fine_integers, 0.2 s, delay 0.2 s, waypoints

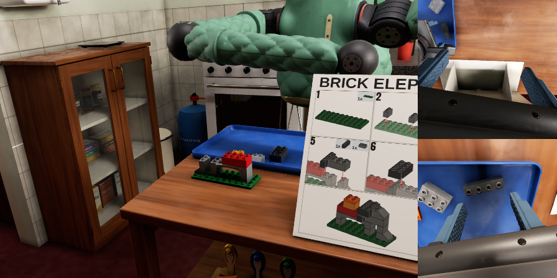R 635 296 56, 0 -1 -100, 94 35 0, 66. L 581 469 318, 0 0 -100, 0 100 0, 110. Camera 1479 538 400, -74 -58 -34, -60 80 -7
63482,29592,5613,17937,25753,-102,6639,58075,46919,31816,4,-31392,18,11000

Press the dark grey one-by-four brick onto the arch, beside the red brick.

62837,31050,5116,17887,25811,-15,6639,58051,46836,31886,8,-31404,1,11000
